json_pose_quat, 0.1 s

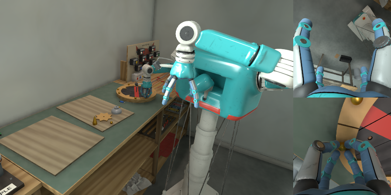R 48 -532 904, -1 -1 -100, -85 -53 1, 17, tips 0 -15 123, 15 0 123, 0 15 123, -15 0 123. L 484 124 1242, 0 0 -100, 0 -100 0, 126, tips 0 73 123, 73 0 123, 0 -73 123, -73 0 123. Base. Camera 986 507 1504, -62 -68 -40, -76 65 7
{"right": {"position": [0.048, -0.532, 0.904], "rotation": [0.004, 0.876, -0.483, -0.002], "gripper": 0.017, "thumb": [0.000, -0.015, 0.123], "index": [0.015, 0.000, 0.123], "middle": [0.000, 0.015, 0.123], "ring": [-0.015, 0.000, 0.123]}, "left": {"position": [0.484, 0.124, 1.242], "rotation": [0.000, 1.000, 0.000, 0.000], "gripper": 0.126, "thumb": [0.000, 0.073, 0.123], "index": [0.073, 0.000, 0.123], "middle": [0.000, -0.073, 0.123], "ring": [-0.073, 0.000, 0.123]}, "base": [0.000, 0.000, 0.000]}

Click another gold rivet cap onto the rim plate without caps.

{"right": {"gripper": 0.009, "thumb": [0.000, -0.011, 0.123], "index": [0.010, 0.000, 0.123], "middle": [0.000, 0.010, 0.123], "ring": [-0.010, 0.000, 0.123]}}
